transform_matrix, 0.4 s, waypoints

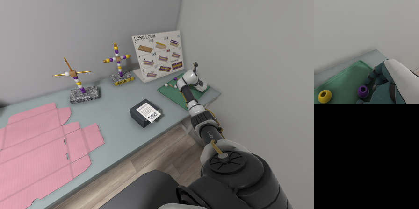R 461 -739 20, 38 -45 -81, -76 -65 0, 23, tips 15 20 124, 15 73 126, 7 44 74, -10 41 66, -22 39 59. Base. Head -35 41. Camera 133 -54 534, 50 -43 -75, -57 -81 9
matrix: 0.526 -0.761 0.379 0.461 -0.615 -0.648 -0.449 -0.739 0.588 0.003 -0.809 0.020; gripper: 0.023; thumb: 0.015 0.020 0.124; index: 0.015 0.073 0.126; middle: 0.007 0.044 0.074; ring: -0.010 0.041 0.066; little: -0.022 0.039 0.059
base: 0.000 0.000 0.000
head: -0.619 0.721

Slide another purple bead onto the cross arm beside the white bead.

matrix: 0.526 -0.761 0.379 0.463 -0.615 -0.648 -0.449 -0.740 0.588 0.003 -0.809 0.020; gripper: 0.019; thumb: 0.015 0.024 0.125; index: 0.015 0.067 0.126; ring: -0.010 0.041 0.065; little: -0.021 0.039 0.059
head: -0.621 0.722
